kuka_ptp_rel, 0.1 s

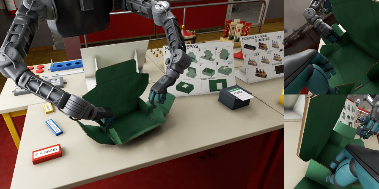R joints 53 43 -72 70 114 -66 -72, 516 -200 855, -21 10 -97, 8 99 9, 0, tips 15 41 124, 23 53 126, 5 53 125, -10 43 56. L joints 83 14 -114 49 -35 53 97, 621 34 920, 0 -4 -100, 7 100 -4, 30, tips 15 -25 124, 24 -70 125, 7 -69 125, -10 -40 66. Torso joints 422. Base. Camera 1238 -548 1474, -67 53 -51, 63 77 -3

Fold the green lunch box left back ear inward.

R: PTP_REL {A1 -0.04, A2 0.07, A3 -0.01, A4 0.08, A5 0.00, A6 0.02, A7 0.01}
L: PTP_REL {A1 -1.25, A2 -0.58, A3 0.15, A4 -1.30, A5 0.01, A6 -0.32, A7 -0.71}
L: GRIP(22.2)
L: SET_thumb({thumb_x 0.1, thumb_y -1.9, thumb_z 0.0})
L: SET_index({index_x 0.0, index_y 2.4, index_z 0.0})
L: SET_middle({middle_x 0.0, middle_y 2.0, middle_z 0.0})
